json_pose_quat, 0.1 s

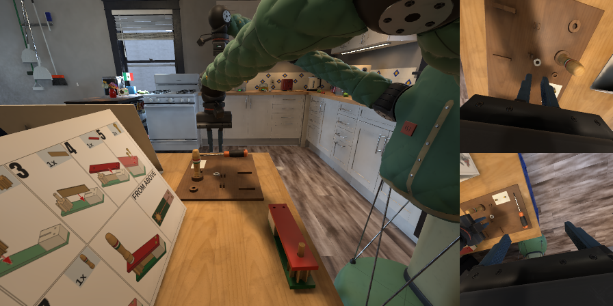R 803 -257 334, 0 0 -100, 0 -100 0, 110. L 801 4 104, -1 1 -100, 100 6 -1, 20. Camera 714 663 327, 6 -94 -34, -100 -6 -1
{"right": {"position": [0.803, -0.257, 0.334], "rotation": [0.000, 1.000, 0.000, -0.001], "gripper": 0.110}, "left": {"position": [0.801, 0.004, 0.104], "rotation": [0.005, -0.684, -0.729, 0.001], "gripper": 0.020}}

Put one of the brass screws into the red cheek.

{"right": {"rotation": [0.001, 1.000, 0.000, -0.001]}, "left": {"position": [0.845, -0.033, 0.100], "rotation": [-0.001, -0.686, -0.727, 0.000]}}
